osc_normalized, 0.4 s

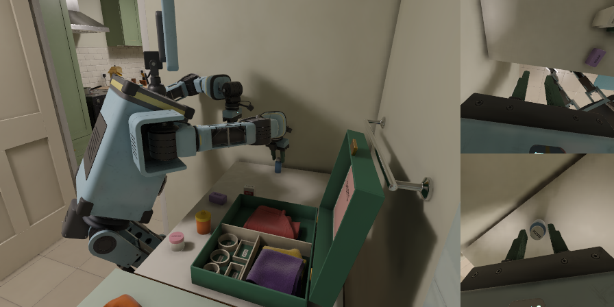R 686 -63 876, 24 9 -97, 30 -95 -1, 42. L 453 3 1024, 0 0 -100, -82 -58 0, 31. Base. Camera -143 -1030 1389, 46 81 -36, 87 -49 0

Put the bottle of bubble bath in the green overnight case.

[0.002, 0.000, -0.005, 0.000, 0.000, 0.000, 0.30, 0.000, 0.000, 0.000, 0.000, 0.000, 0.000, 0.43, 0.000, 0.000, 0.000]
